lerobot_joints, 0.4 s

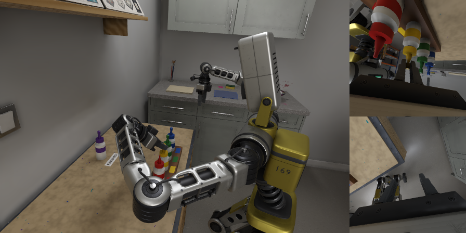R joints 128 59 -110 93 -70 103 -150, 431 -330 1067, 0 0 -100, 5 -100 0, 60. L joints 85 63 -73 101 -40 89 -74, 367 178 1033, -33 -71 -62, 90 -43 1, 12. Torso joints 353. Base. Camera -21 774 1481, 46 -79 -40, -85 -52 6
{"right_j1.pos": 128.1, "right_j2.pos": 58.8, "right_j3.pos": -109.5, "right_j4.pos": 93.1, "right_j5.pos": -69.9, "right_j6.pos": 102.7, "right_j7.pos": -149.9, "right_grip.pos": 54, "left_j1.pos": 85.4, "left_j2.pos": 63.3, "left_j3.pos": -73.4, "left_j4.pos": 100.8, "left_j5.pos": -39.8, "left_j6.pos": 88.7, "left_j7.pos": -73.5, "left_grip.pos": 11, "t1.pos": 352.6, "forward.pos": 0.0, "left.pos": 0.0, "turn_left.pos": 0.0}

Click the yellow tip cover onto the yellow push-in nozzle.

{"right_j1.pos": 128.2, "right_j2.pos": 58.7, "right_j3.pos": -109.5, "right_j4.pos": 93.0, "right_j5.pos": -69.8, "right_j6.pos": 102.8, "right_j7.pos": -149.9, "right_grip.pos": 54, "left_j1.pos": 87.7, "left_j2.pos": 62.3, "left_j3.pos": -72.1, "left_j4.pos": 100.0, "left_j5.pos": -39.4, "left_j6.pos": 90.9, "left_j7.pos": -70.3, "left_grip.pos": 0, "t1.pos": 352.3, "forward.pos": 0.0, "left.pos": 0.0, "turn_left.pos": 0.0}
